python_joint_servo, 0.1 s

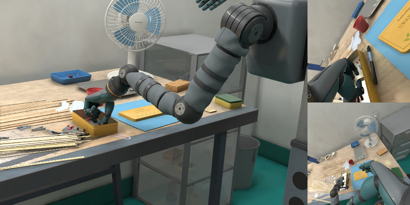R joints 83 48 -38 122 -94 93 -59, 406 -60 428, 6 84 -55, 84 -33 -42, 96, tips 15 -12 123, 21 106 124, 4 106 125, -13 107 122, -28 104 102. L joints 19 14 -1 85 0 -66 -4, 525 291 9, 1 28 -96, -100 1 -1, 5, tips 17 -33 105, 18 -62 107, 6 -44 74, -10 -40 65, -21 -39 59. Torso joints 721. Camera -729 1228 584, 69 -66 -30, -67 -74 6
right.servo_j([1.457, 0.829, -0.663, 2.133, -1.633, 1.622, -1.030])
right.gripper.move(0.096)
right.move_thumb(0.015, -0.012, 0.123)
right.move_index(0.021, 0.106, 0.124)
right.move_middle(0.004, 0.106, 0.125)
right.move_ring(-0.013, 0.107, 0.122)
right.move_little(-0.028, 0.104, 0.102)
left.servo_j([0.326, 0.241, -0.024, 1.491, 0.003, -1.146, -0.078])
left.gripper.move(0.005)
left.move_thumb(0.017, -0.033, 0.105)
left.move_index(0.018, -0.062, 0.107)
left.move_middle(0.006, -0.044, 0.074)
left.move_ring(-0.010, -0.040, 0.065)
left.move_little(-0.021, -0.039, 0.059)
torso.move(0.721)

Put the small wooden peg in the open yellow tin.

left.servo_j([0.324, 0.241, -0.025, 1.496, 0.002, -1.152, -0.078])
left.gripper.move(0.013)
left.move_thumb(0.018, -0.026, 0.107)
left.move_index(0.018, -0.065, 0.108)
left.move_middle(0.007, -0.044, 0.075)
left.move_ring(-0.010, -0.040, 0.066)
